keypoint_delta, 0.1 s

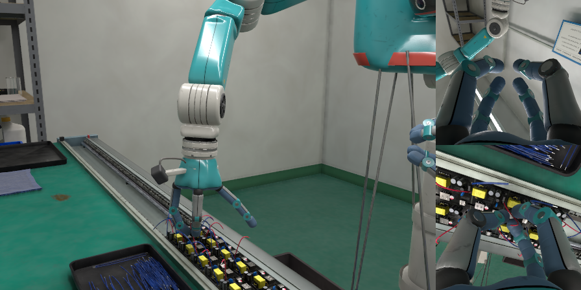R -39 293 646, -6 99 -9, -6 8 99, 1, tips 0 -7 122, 15 0 124, 0 7 122, -97 0 107. L 253 112 495, -91 -3 42, -29 76 -59, 18, tips 0 17 123, 17 0 123, 0 -15 123, -17 0 123. Camera 348, 0 22 98, 100 0 0

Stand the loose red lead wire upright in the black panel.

R500500500500500495500500505t500496500i499500499m500503500r500500500 L500500500499503498501497503t500500500i500500500m500500500r500500500
